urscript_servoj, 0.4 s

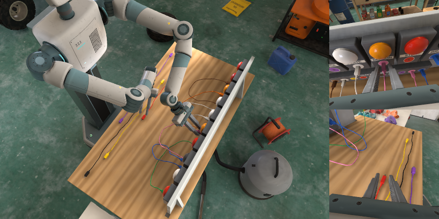R joints 69 -14 -124 87 -106 107 8, 406 -2 53, 19 -68 -70, -96 -26 0, 32. L joints 86 11 -112 88 -143 66 -80, 778 -1 211, 71 1 -70, 1 -100 0, 28. Torso joints 875. Base. Camera 911 -521 1446, -26 38 -89, 85 53 -2
servoj([1.1967, -0.2529, -2.1691, 1.5258, -1.8523, 1.8725, 0.1407]) # right
rq_move(192) # right
servoj([1.4999, 0.1956, -1.9540, 1.5349, -2.5030, 1.1605, -1.4016]) # left
rq_move(200) # left
set_torso([0.875])
set_base([0.000, 0.000, 0.0000])

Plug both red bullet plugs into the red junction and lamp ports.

servoj([1.5368, 0.2833, -1.9495, 1.8243, -2.5217, 1.3738, -1.2453]) # left
